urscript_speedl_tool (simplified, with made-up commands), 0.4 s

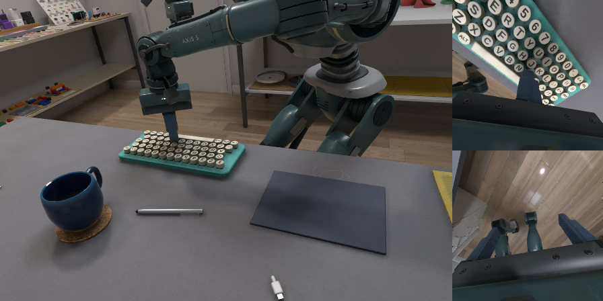R -155 198 984, 0 100 0, -41 0 91, 110. L -165 344 652, -2 100 0, -99 -2 -15, 0. Base. Camera 385, -5 52 85, 99 10 0

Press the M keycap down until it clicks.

right: speedl(in_tool([0.000, 0.000, 0.000, 0.00, 0.00, 0.00]), a=5)
right: rq_move(0)
left: speedl(in_tool([-0.001, 0.002, -0.046, 0.00, 0.00, 0.00]), a=5)
left: rq_move(254)
set_base([0.000, 0.000, 0.000])
